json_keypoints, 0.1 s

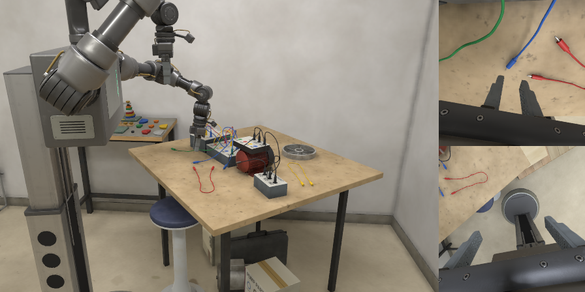R 312 55 524, 0 0 -100, 0 -100 0, 110. L 418 527 89, -17 -6 -98, 18 -98 2, 28. Base. Camera 367 -1183 709, 10 94 -34, 99 -10 0
{"right": {"points": [311.5, 54.6, 643.8, 311.6, 119.7, 523.9, 311.7, -10.3, 523.8]}, "left": {"points": [438.4, 533.8, 207.2, 422.4, 503.2, 89.7, 413.5, 550.9, 88.5]}, "base": [0.0, 0.0, 0.000]}

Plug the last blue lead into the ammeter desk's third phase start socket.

{"right": {"points": [311.7, 54.4, 643.7, 311.7, 119.5, 523.8, 311.8, -10.5, 523.7]}, "left": {"points": [437.6, 533.7, 181.2, 415.1, 504.5, 64.5, 405.6, 552.0, 64.5]}}
